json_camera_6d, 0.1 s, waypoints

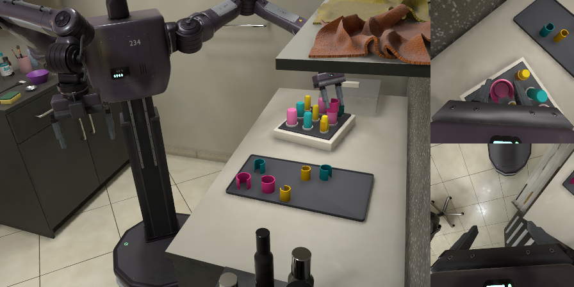R -321 -13 999, 9 87 49, 97 -19 17, 110. L 448 -149 1493, 22 98 2, -95 22 -21, 47. Base. Camera 780, -9 -87 -49
{"right": {"position": [-0.321, -0.013, 0.999], "rotation": [-0.244, -0.462, 0.853, 0.966, -0.195, 0.171], "gripper": 0.110}, "left": {"position": [0.448, -0.149, 1.493], "rotation": [0.215, -0.023, -0.976, -0.952, 0.217, -0.215], "gripper": 0.047}, "base": [0.000, 0.000, 0.000]}

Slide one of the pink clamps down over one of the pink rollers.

{"right": {"position": [-0.321, -0.013, 0.999], "rotation": [-0.244, -0.461, 0.853, 0.966, -0.195, 0.171], "gripper": 0.110}, "left": {"position": [0.452, -0.106, 1.518], "rotation": [0.218, -0.023, -0.976, -0.952, 0.214, -0.218], "gripper": 0.044}, "base": [0.000, 0.000, 0.000]}
